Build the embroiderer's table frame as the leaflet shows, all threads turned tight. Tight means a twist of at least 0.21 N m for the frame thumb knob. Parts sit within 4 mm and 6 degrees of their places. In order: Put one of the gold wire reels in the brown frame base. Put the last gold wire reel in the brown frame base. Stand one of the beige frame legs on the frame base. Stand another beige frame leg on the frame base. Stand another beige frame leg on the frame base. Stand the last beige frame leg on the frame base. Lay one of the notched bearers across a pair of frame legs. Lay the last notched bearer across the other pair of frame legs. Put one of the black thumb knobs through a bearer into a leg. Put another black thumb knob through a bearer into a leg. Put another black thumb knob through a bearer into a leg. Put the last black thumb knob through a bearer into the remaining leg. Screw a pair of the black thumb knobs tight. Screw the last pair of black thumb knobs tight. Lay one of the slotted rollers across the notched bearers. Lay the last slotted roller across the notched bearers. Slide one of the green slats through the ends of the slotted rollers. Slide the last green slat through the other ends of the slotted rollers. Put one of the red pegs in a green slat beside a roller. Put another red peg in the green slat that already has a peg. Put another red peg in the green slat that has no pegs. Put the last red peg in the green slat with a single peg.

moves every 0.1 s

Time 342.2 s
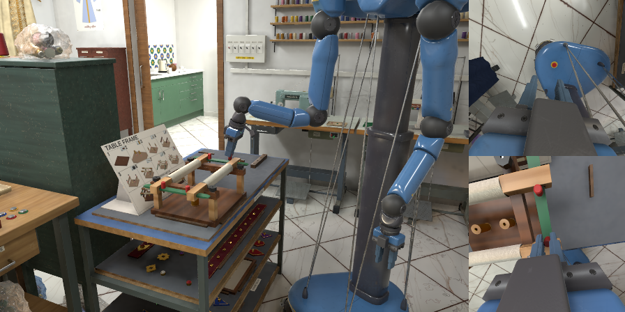C517 R488620630475596511539500592015e581576631 L630692532500600500440500580038e671572561

R500510500
R500510500
R500509500
R500508500
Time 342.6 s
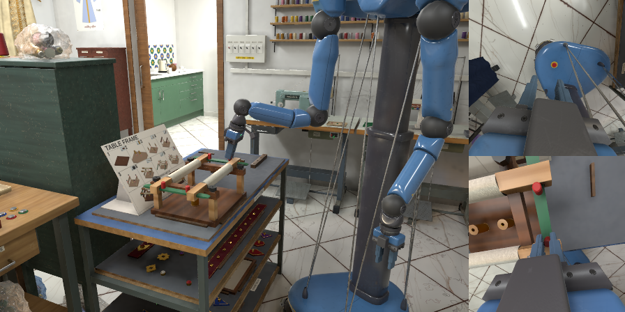C517 R488622630475596511539500592015e581576631 L630692532500600500440500580038e671572561

R500508500
R500507500
R500506500
hold
hold
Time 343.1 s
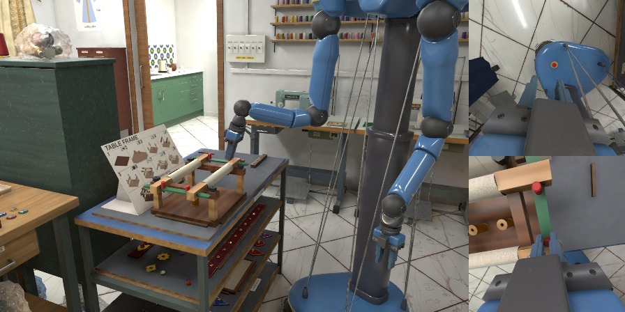C517 R488623630475596511539500592015e581576631 L630692532500600500440500580038e671572561

R500503500
R500501500499500499516
R500500500
hold
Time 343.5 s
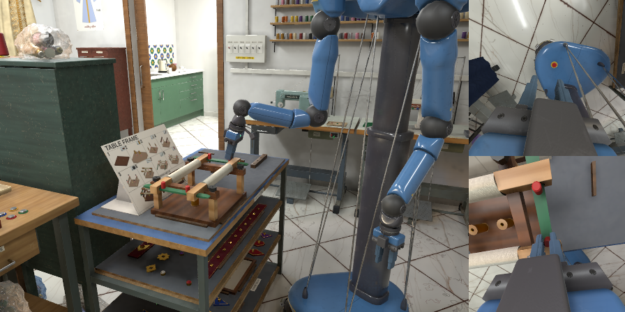C517 R488623630476597510539500592017e581576631 L630692532500600500440500580038e671572561

hold
hold
hold
R500498500
